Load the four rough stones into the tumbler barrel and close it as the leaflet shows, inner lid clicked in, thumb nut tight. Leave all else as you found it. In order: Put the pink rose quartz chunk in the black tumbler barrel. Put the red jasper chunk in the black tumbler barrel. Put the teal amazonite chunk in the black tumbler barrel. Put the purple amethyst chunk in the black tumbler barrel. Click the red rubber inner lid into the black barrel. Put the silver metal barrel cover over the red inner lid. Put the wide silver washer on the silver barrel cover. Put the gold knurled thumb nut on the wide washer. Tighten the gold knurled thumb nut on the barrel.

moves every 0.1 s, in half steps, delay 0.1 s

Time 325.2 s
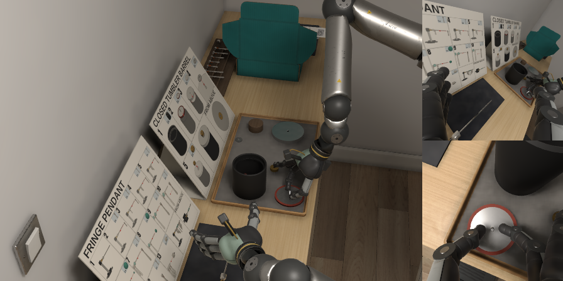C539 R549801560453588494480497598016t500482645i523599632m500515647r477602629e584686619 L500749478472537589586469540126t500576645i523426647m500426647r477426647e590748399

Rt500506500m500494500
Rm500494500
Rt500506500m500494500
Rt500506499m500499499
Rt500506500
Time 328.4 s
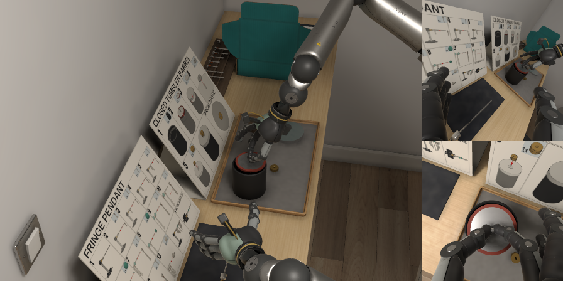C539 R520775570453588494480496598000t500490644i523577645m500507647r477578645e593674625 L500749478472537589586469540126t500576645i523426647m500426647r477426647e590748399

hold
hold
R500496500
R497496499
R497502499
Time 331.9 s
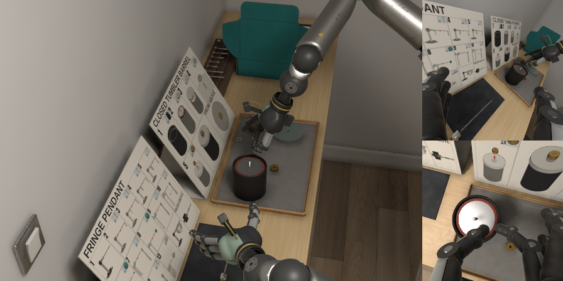C539 R526771581460591496498503600014t500483645i523585641m500515647r477586641e600672633 L500749478472537589586469540126t500576645i523426647m500426647r477426647e590748399

R551496595488542479500t500488500i500515490m500512499r500515490e547502552
R552498596489542480500t500488500i500511492m500512500e547506552
R552502596489542480500t500488500m500512500r500506495e546508548
R552508596489544480500t500488500i500504496m500512500e543516545
R549520593491546480500t500487500i500502498m500512500r500502498e533538546
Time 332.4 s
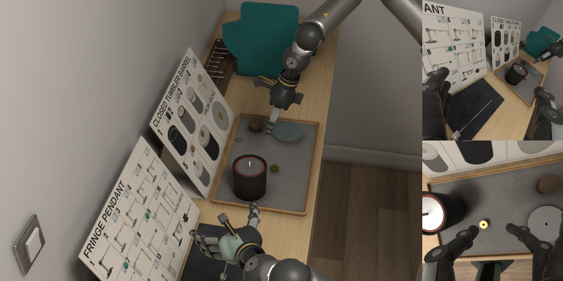C539 R540772607476597498538511592048t500466645i523601630m500532647r477601631e613674647 L500749478472537589586469540126t500576645i523426647m500426647r477426647e590747399

R547536590493546479500t500487500m500512500e522550541
R544554580495546479500t500487500m500511500e512542528
R540564573497544480500t500487500m500511500e503548522
R535564564499540484500t500487500m500512500e498554520
R531562555499536485500t500487500m500512500e497548516
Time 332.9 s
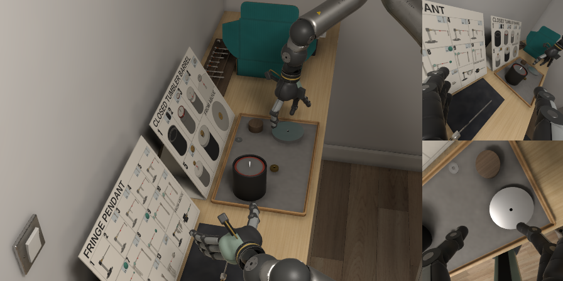C539 R551787628494600500574505567084t500448645i523602629m500549647r477602629e618687656 L500749478472537589586469540126t500576645i523426647m500426647r477426647e590748399

R522544541501526489500t500488500m500512500
R515526525500516494500t500488500m500511500
R508512510t500489500m500511500
R503502503502502499500
Rt500497499
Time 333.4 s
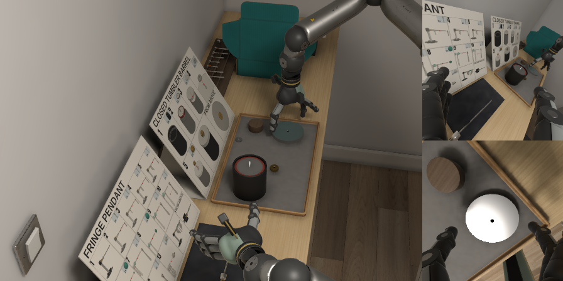C539 R555794634500600500583500556117t500432645i523602629m500567647r477602629e617692657 L500749478472537589586469540126t500576645i523426647m500426647r477426647e590748399

hold
R502500499
R502508499t500499500
R504518499
R504532499
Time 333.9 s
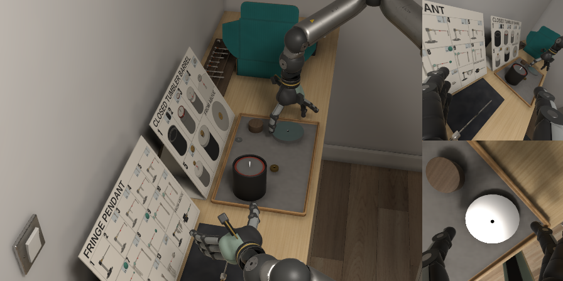C539 R555796634500600500583500556119t500431645i523602629m500568647r477602629e617692657 L500749478472537589586469540126t500576645i523426647m500426647r477426647e590748399

R504542499
R504536499
R504524499
R502510499
hold
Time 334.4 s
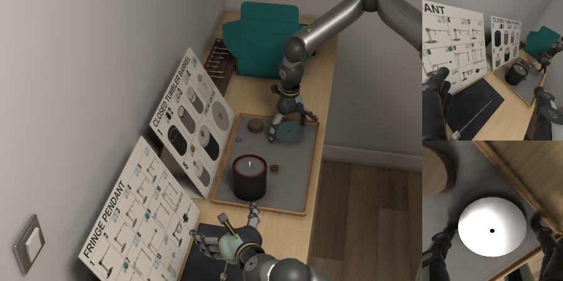C539 R555804633500600500583500556120t500430645i523602629m500568647r477602629e615697657 L500749478472537589586469540126t500576645i523426647m500426647r477426647e590748399

R503500501
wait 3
Rt500504500m500497500
Rt500508500m500494500
Rt500510500m500491500
Rt500510500m500490500
Rt500508500m500489500
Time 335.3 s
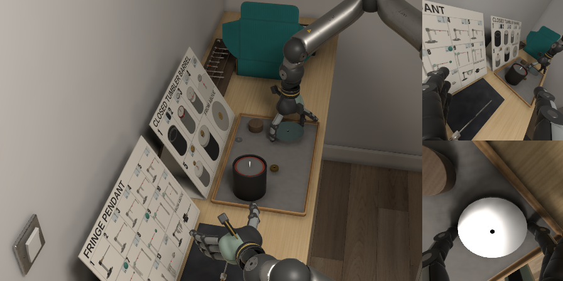C539 R555804633500600500583500556105t500438645i523602629m500560647r477602629e615697657 L500749478472537589586469540126t500576645i523426647m500426647r477426647e590748399

Rt500501501m500499500
Rt500502502i500498502m500490502r500498502
Rt500509503i500495504m500479502r500494505
Rt500515502i500494505m500472500
R500498500i500494505m500474500r500494505
R500488500t500518501i500494505m500472499r500494505
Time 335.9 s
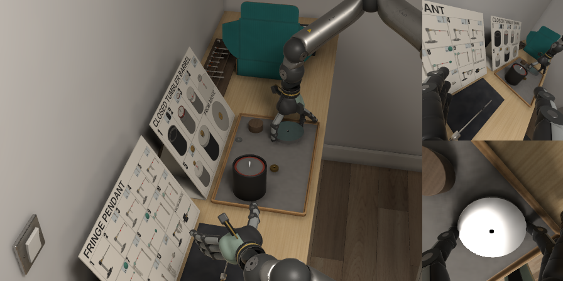C539 R555803633500600500583500556100t500439646i523598633m500556647r477597634e615697657 L500749478472537589586469540126t500576645i523426647m500426647r477426647e590748399

R501472497t500519501i500493505r500493505
R496448489i500493504r500493505
R489430474t500518501i500493504
R473436446i500493504r500495503e468462469
R458450421i500493504
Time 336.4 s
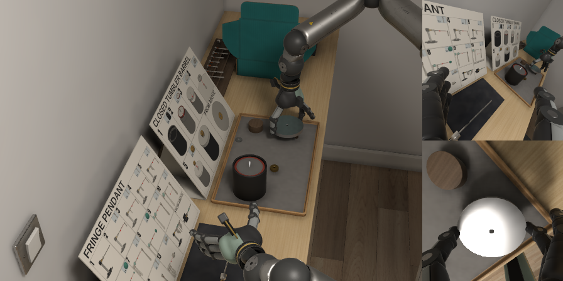C539 R553792629499600500583500556099t500439646i523588640m500556647r477589640e613690654 L500749479472537589586469540126t500576645i523426647m500426647r477426647e590748399

R451460411i500493504
R452462409i500493503r500497501
R455462410
R455458410498500501500r500497502
R455460412i500499501r500495502
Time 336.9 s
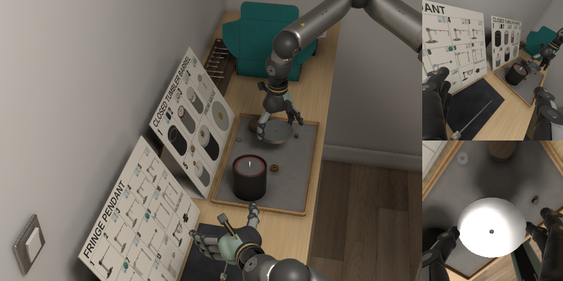C539 R539781605500600501583500556099t500439646i523578645m500556647r477583643e597685639 L500749478472537589586469540126t500576645i523426647m500426647r477426647e590748399

R453460410e451468417
R453462412r500498501e454462408
R453458410r500498501e458472407
R455460412
R456466416
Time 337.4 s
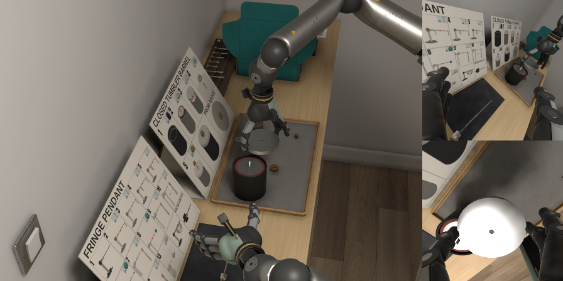C539 R526771581500600500583500556099t500439645i523578645m500556647r477579645e586678615 L500749478472537589586469540126t500576645i523426647m500426647r477426647e590748399

R467496435
R480528458
R492538482
R499530498
R503516503
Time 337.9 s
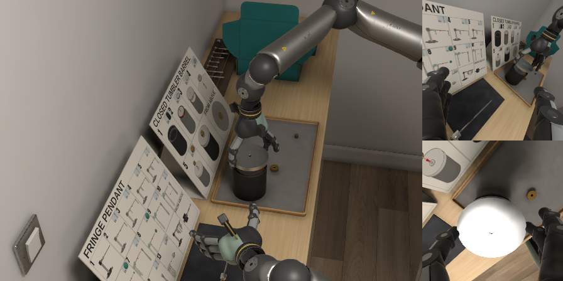C539 R518774568500600500583500556099t500439645i523577645m500556647r477578645e580682605 L500749478472537589586469540126t500576645i523426647m500426647r477426647e590748399

hold
hold
R504498501
hold
R504498501
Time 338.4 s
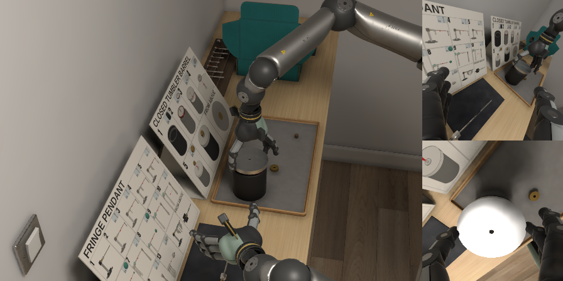C539 R519775568500600500583500556099t500439645i523577645m500556647r477578645e580682606 L500749478472537589586469540126t500576645i523426647m500426647r477426647e590748399

R508498493
R512498485
R515498482
R516498484
R512498492
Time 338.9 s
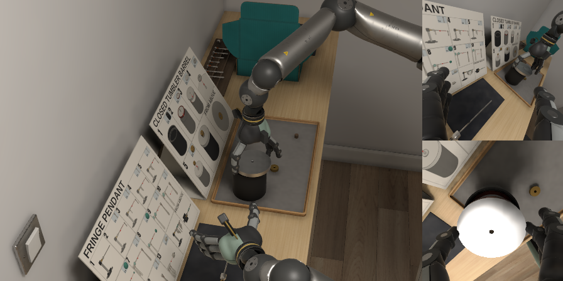C539 R521775565500600500583500556099t500439645i523577645m500556647r477578645e580682605 L500749478472537589586469540126t500576645i523426647m500426647r477426647e590748399

hold
hold
hold
R497498510
R490498520
R487498523
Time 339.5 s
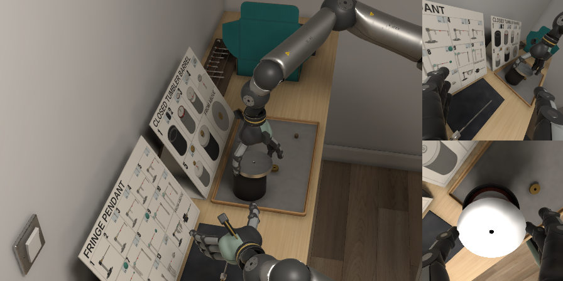C539 R521775565500600500583500556099t500439645i523577645m500556647r477578645e580682605 L500749478472537589586469540126t500576645i523426647m500426647r477426647e590748399

R489498523
R496498514
hold
R503498501
hold
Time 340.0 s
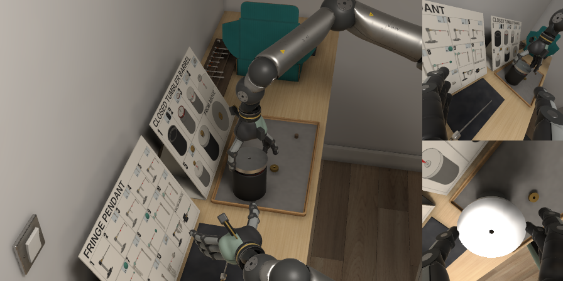C539 R518775569500600500583500556099t500439645i523577645m500556647r477578645e580683606 L500749478472537589586469540126t500576645i523426647m500426647r477426647e590748399

R504498499
R508498493
R514498487
R518498483
R516496484
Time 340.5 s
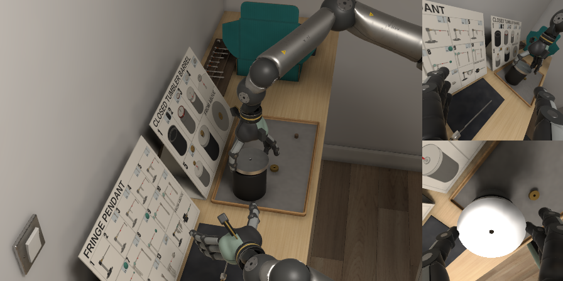C539 R520775567500600500583500556099t500439645i523577645m500556647r477578645e580682606 L500749478472537589586469540126t500576645i523426647m500426647r477426647e590748399

R509496490
hold
hold
hold
R499500509
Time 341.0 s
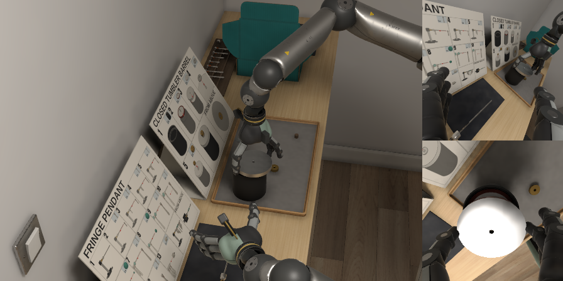C539 R521775565500600500583500556099t500439645i523577645m500556647r477578645e580682605 L500749478472537589586469540126t500576645i523426647m500426647r477426647e590748399

R493498517
R490498520
R490498520
R494498513
hold
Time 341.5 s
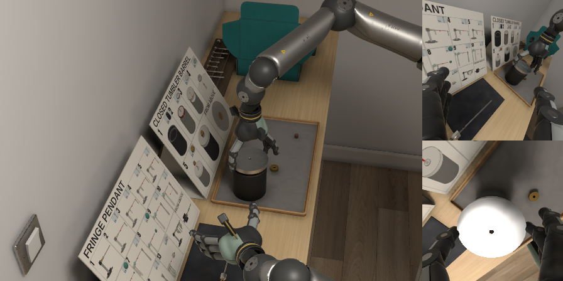C539 R518775569500600500583500556099t500439645i523577645m500556647r477578645e580683606 L500749478472537589586469540126t500576645i523426647m500426647r477426647e590748399

hold
R504498501
hold
R504500501
R506502498
R506508498
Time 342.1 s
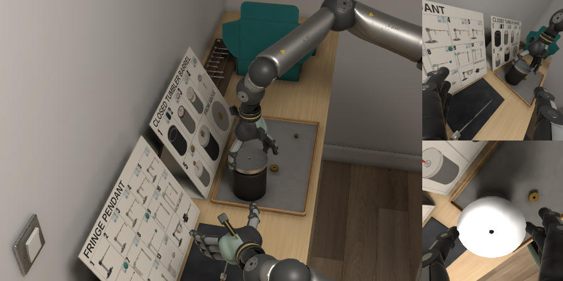C539 R519775569500600500583500556099t500439645i523577645m500556647r477578645e580683606 L500749478472537589586469540126t500576645i523426647m500426647r477426647e590748399

R504512501
R503518501
R503522501
R503520501
R503514503
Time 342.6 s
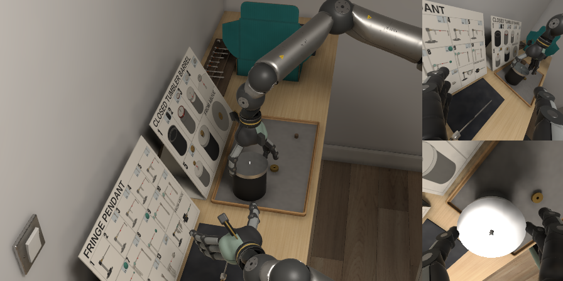C539 R519781569500600500583500556099t500439645i523577645m500556647r477578645e579686606 L500749478472537589586469540126t500576645i523426647m500426647r477426647e590748399

R503508503
hold
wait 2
Rt500515502i500502499m500475500r500501499
Rt500508503i500508496m500485503r500508496
Rt500496502i500514492m500501503r500515491
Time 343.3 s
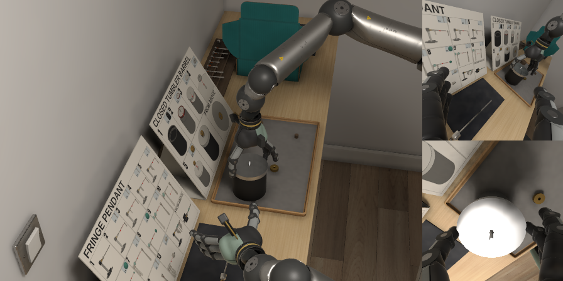C539 R519781569499600500583501556100t500438646i523580644m500556647r477579644e579686606 L500749478472537589586469540126t500576645i523426647m500426647r477426647e590748399

Rt500488500i500518489m500510501r500516491
Rt500490499i500516489m500517498r500513491
Rt500493499i500512491r500511492
R504498501t500495499i500507494r500508493
Rt500496499r500506495
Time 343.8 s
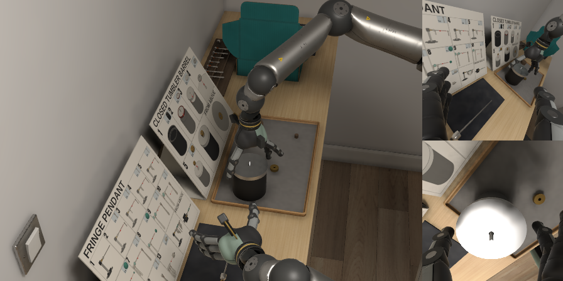C539 R519782569500600500583500556126t500427646i523601631m500573647r477600631e579687606 L500749478472537589586469540126t500576645i523426647m500426647r477426647e590748399

hold
R503490501t500503500m500497500
R503478501t500508500m500493500
R502470512497512499500t500510500m500490500
R500470530497532497500t500511500m500490500
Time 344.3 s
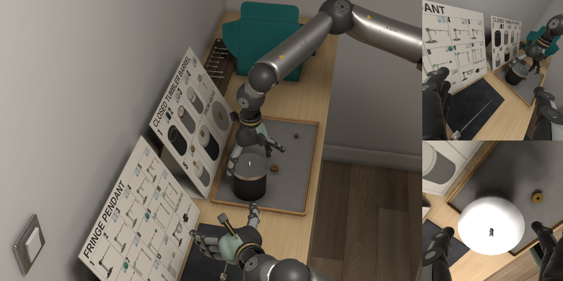C539 R519779570500600500584500554116t500432645i523602629m500566647r477603629e580685607 L500749478472537589586469540126t500576645i523426647m500426647r477426647e590748399

R493476549495552498500t500509500m500490500
R492488562493570498500t500507500m500489500e511500532
R492498570492578496500t500506499m500489499e512504536
R492498570492582496500t500506499m500496499e508516537
R492500568492582494500t500507499m500496500e509524539
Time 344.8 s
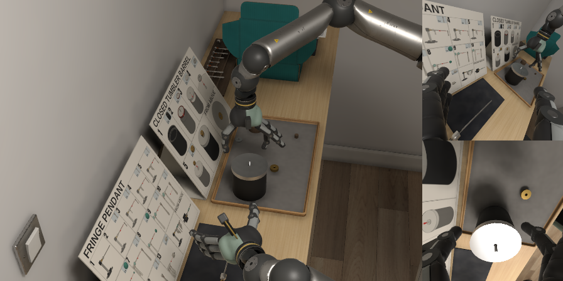C539 R516776585501600493600499493090t500443645i523602629m500551646r477603629e583686617 L500749478472537589586469540126t500576645i523426647m500426647r477426647e590748399

R493502568492582494500t500507500m500497501e512514536
R493508566492582494500t500500501i500499501m500491501r500499501e512518534
R492514564492582494500t500498500i500501500m500499500r500500501e509528533
R494524563491582492500t500501500
R495530561492582490500m500501500
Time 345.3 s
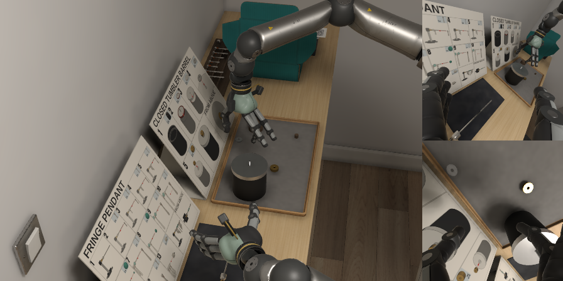C539 R513779603498599485566490425084t500446645i523603628m500547647r477603629e586692628 L500749478472537589586469540126t500576645i523426647m500426647r477426647e590748399

R495536554492578488500t500507500i500498502m500491500r500498501e501534515
R494542551489580487500t500502500i500500499m500501500r500501499e499534511
R495544548489578487500t500502500m500502500
R496544546490572489500i500502498
R498536537493558492500i500502498r500503497
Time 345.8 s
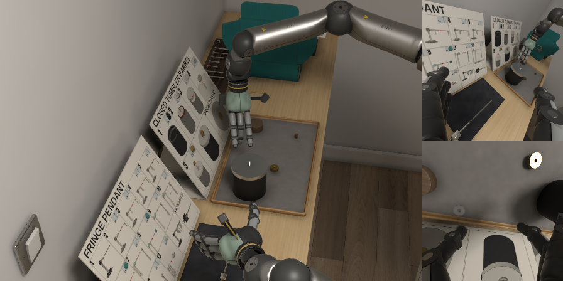C539 R511790616496597478498478403079t500449645i523599632m500547647r477601631e587703632 L500749478472537589586469540126t500576645i523426647m500426647r477426647e590748399

R500522525496538493500
R502510512497520497500
Rr500503497
R504500501500502500500i500503498
hold
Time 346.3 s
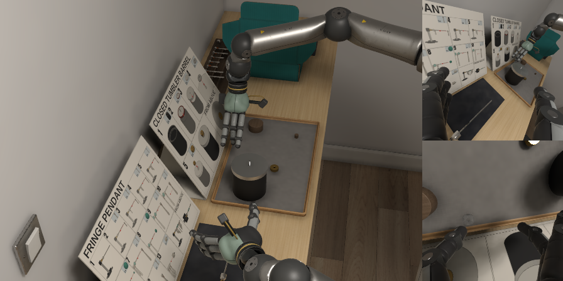C539 R511794619495597476479476405080t500450645i523599633m500547647r477600632e587707633 L500749478472537589586469540126t500576645i523426647m500426647r477426647e590748399

Ri500504496
hold
R503500501i500502498
R503510503
R504522505
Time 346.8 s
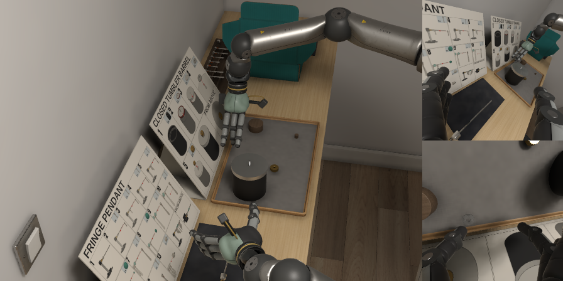C539 R511795620495597476479476405080t500450645i523603629m500547647r477600632e587707633 L500749478472537589586469540126t500576645i523426647m500426647r477426647e590748399

R504528505
R503524503
R503514490
R505504477
R507498464
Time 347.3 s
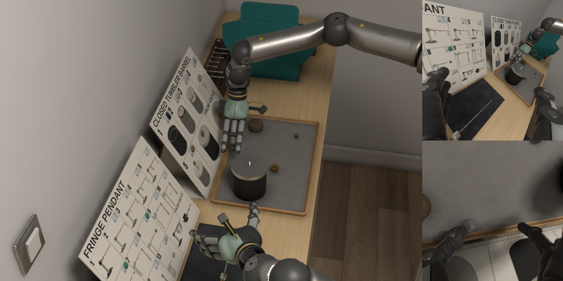C539 R511800618495597477479476405080t500450645i523603629m500547647r477600632e587710633 L500749478472537589586469540126t500576645i523426647m500426647r477426647e590748399

R506500456
R505500460
R504498469
R503492484t500501500
R502484495t500502500
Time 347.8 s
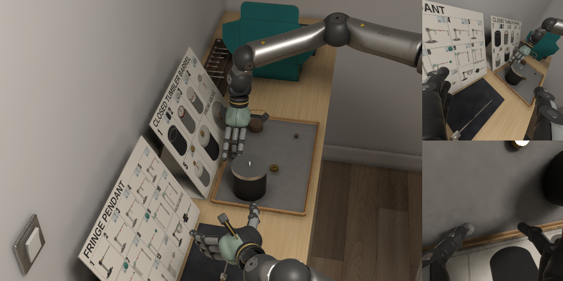C539 R511800609495597477479476405080t500449645i523603629m500547647r477600632e587711632 L500749478472537589586469540126t500576645i523426647m500426647r477426647e590748399

R503480501t500501500
R505482502
R504488501
hold
hold
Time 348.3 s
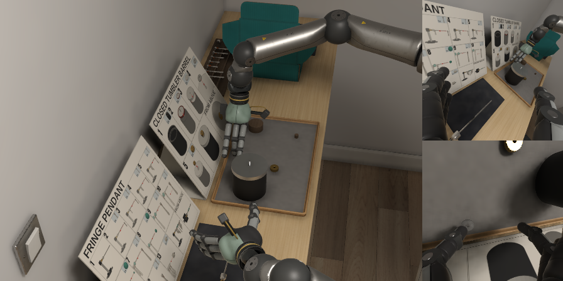C539 R511796609495597476479476405079t500450645i523603629m500547647r477600632e587709633 L500749478472537589586469540126t500576645i523426647m500426647r477426647e590748399

hold
R503488503t500503500m500497500r500503498
R504480505504498501500t500507496m500494495
R506488517513492500500t500510492m500490491
R507506527522484497500t500510489m500490487
R507516533526482495500t500509487m500490488
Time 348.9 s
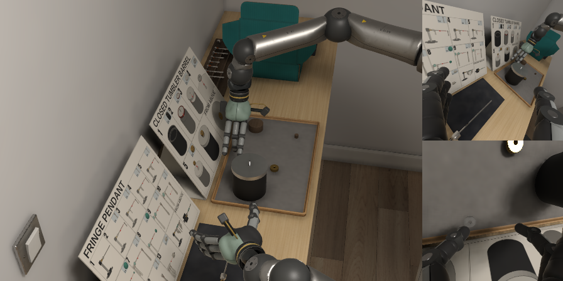C539 R512794610495598480481480404066t500457642i523603629m500540642r477602630e587707632 L500749478472537589586469540126t500576645i523426647m500426647r477426647e590748399

R505516532527484497500t500509490m500490492
R505512526520488497500t500508494m500496497
R506506517512492498500m500497499
Rt500503500m500496500
R505500502t500503501
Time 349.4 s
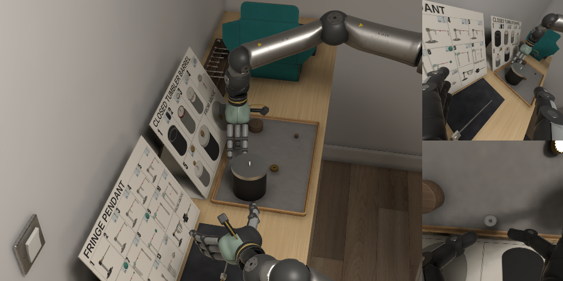C539 R513798618500600499494499400040t500470628i523603629m500529631r477602629e583705626 L500749478472537589586469540126t500576645i523426647m500426647r477426647e590748399

Rt500497504i500499501m500493499r500499501
Rt500502501i500500501m500499500r500501500
hold
hold
hold
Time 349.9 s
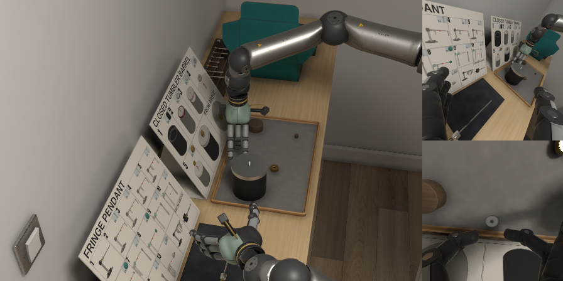C539 R513798618500600500494500400034t500472630i523602630m500524631r477603629e583705626 L500749478472537589586469540126t500576645i523426647m500426647r477426647e590748399

R504500501t500501499i500501499
hold
Ri500502498
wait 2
R502508499
R502518499
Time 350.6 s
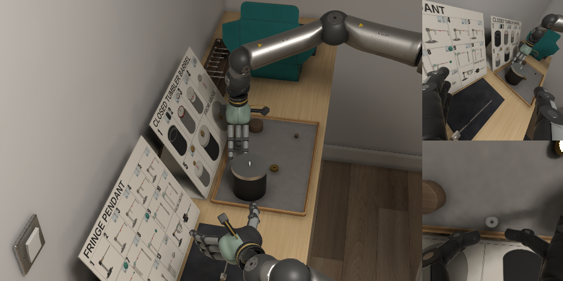C539 R513799618500600500494500400033t500474629i523601631m500525631r477602630e583706626 L500749478472537589586469540126t500576645i523426647m500426647r477426647e590748399

R503530501
R503538503
R503534503
R503522501
R504510499
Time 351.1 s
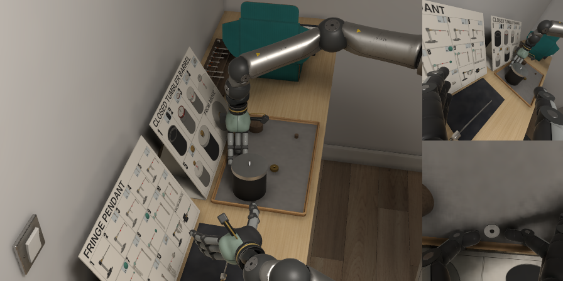C539 R513807618500600500494500400033t500474629i523601631m500525631r477602630e582711625 L500749478472537589586469540126t500576645i523426647m500426647r477426647e590748399

hold
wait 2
Rt500503500i500502498m500497500r500501499
R505500502t500505500m500495500
hold
R504500501m500495500
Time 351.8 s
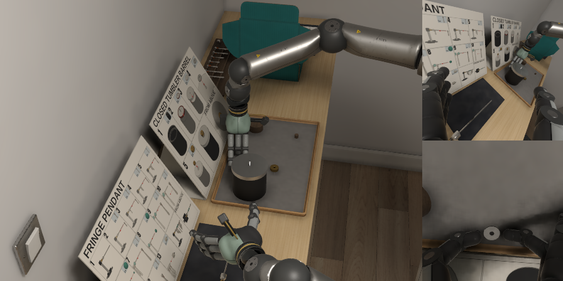C539 R513808618500600500494500400026t500476629i523600631m500521630r477601630e582711625 L500749478472537589586469540126t500576645i523426647m500426647r477426647e590748399

Rt500503500m500495500
Rm500495500
Rt500503500m500495500
Rt500504500m500495500
Rt500504500m500495500
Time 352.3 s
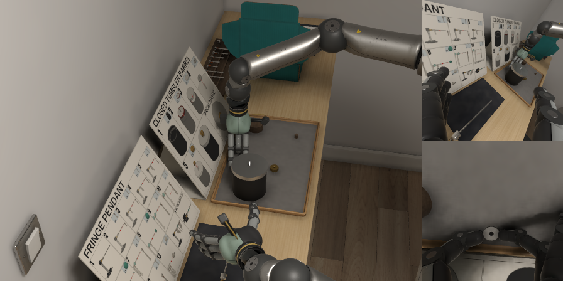C539 R513808618500600500494500400018t500479629i523600631m500514631r477601630e582711625 L500749478472537589586469540126t500576645i523426647m500426647r477426647e590748399

Rt500500499m500499500
Rt500502499i500501499m500496498r500499500
Rt500503498i500497502m500495497r500496503
Rt500505498i500495504m500494497r500494505
Ri500494504r500495504
Ri500495503r500495504
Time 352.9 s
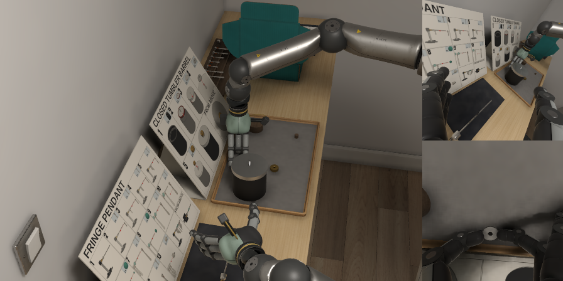C539 R513807618500600499494499400017t500479629i523596634m500514631r477597634e582711625 L500749478472537589586469540126t500576645i523426647m500426647r477426647e590748399

hold
hold
R504494505i500497502r500496503
R505478503504500501500
R505452496e501468496
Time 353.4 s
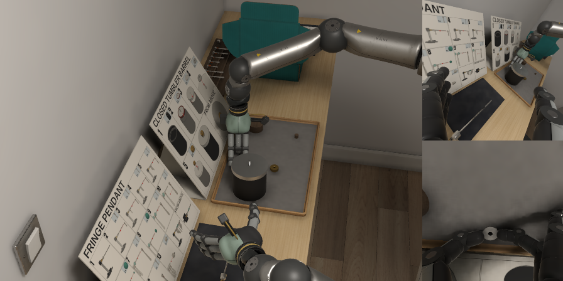C539 R513806618500600499494499400017t500479629i523591639m500514631r477593637e583710626 L500749478472537589586469540126t500576645i523426647m500426647r477426647e590748399

R505428490e500452494
R504410486e504436492
R504402482e502426482
R506402468e505426477
R509414453e503434472
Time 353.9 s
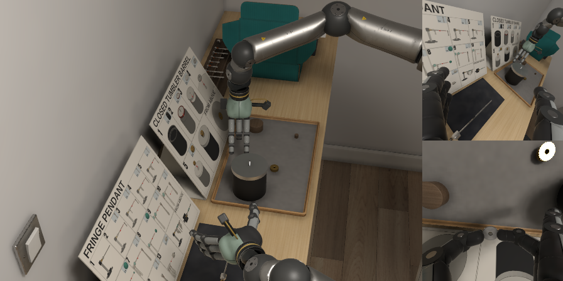C539 R513785614499600500494500400017t500479629i523587641m500514631r477591638e585692625 L500749478472537589586469540126t500576645i523426647m500426647r477426647e590748399

R512438430e497452465
R513462413e491470461
R514484404e487478456
R515494400e486480452
R515498400
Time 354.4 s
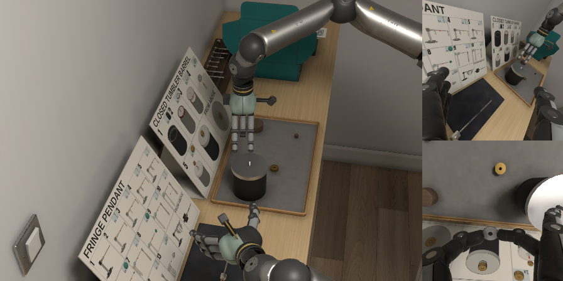C539 R515774595500600500494500400017t500479629i523587641m500514631r477591638e584683618 L500749478472537589586469540126t500576645i523426647m500426647r477426647e590748399

R515498400
R514500411
R512504424
R509512453
R505516484
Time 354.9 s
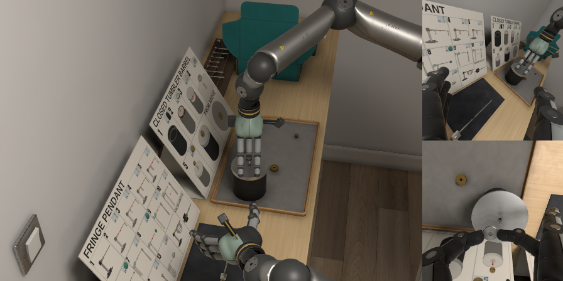C539 R518774568500600500494500400017t500479629i523587641m500514631r477591638e580683605 L500749478472537589586469540126t500576645i523426647m500426647r477426647e590748399

R502512499
hold
hold
R504498501
hold
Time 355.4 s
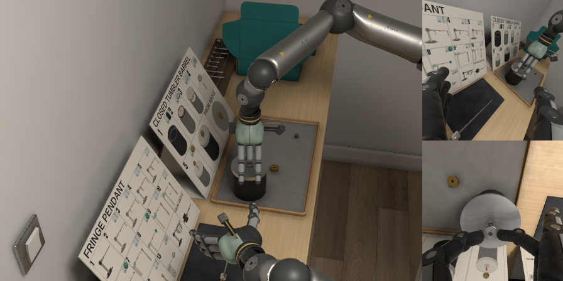C539 R518776567500600500494500400017t500479629i523587641m500514631r477591638e579684605 L500749478472537589586469540126t500576645i523426647m500426647r477426647e590748399

R505500502
R505504503
R505512503
R503518503
R503522501
